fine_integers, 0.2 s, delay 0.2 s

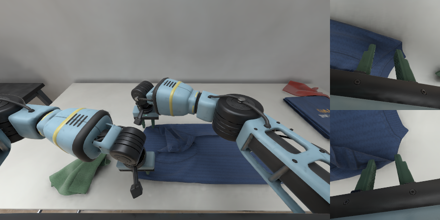R 541 85 845, -1 1 -100, 0 100 1, 36. L 329 89 843, 1 0 -100, 0 100 0, 36. Base. Head 0 46. Camera 193 0 1316, 70 0 -72, 0 -100 0
54134,8498,84458,66,-31331,-168,3612,32901,8921,84297,42,31363,-49,3624,0,0,0,9,7977

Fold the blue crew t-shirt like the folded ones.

54943,8019,82139,44,-31342,-185,3612,32178,9404,82105,57,31366,-69,3624,6,-18,0,9,7993
